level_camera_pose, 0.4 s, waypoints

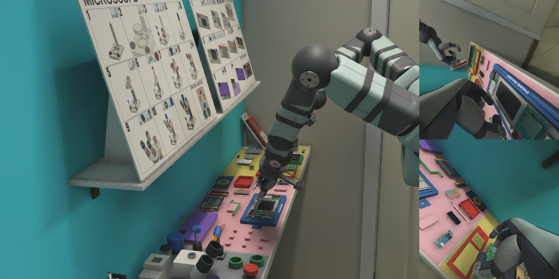R 211 504 1513, 0 100 -1, -96 0 29, 20, tips 14 16 91, 14 62 91, 5 36 62, -9 34 56. L 116 551 1276, -43 89 13, -29 0 -96, 14, tips 13 -14 91, 16 -44 91, 5 -37 62, -8 -34 55. Base. Camera 591, -1 28 96, 100 5 0
R553626628500600499404500529020t500500500i500500500m500500500r500500500 L529638569457589513471500404014t500500500i500500500m500500500r500500500 B500500500

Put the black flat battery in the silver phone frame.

Rt499499499 L529638569457589513471500404005t501492500i500502500m500499500r500501500
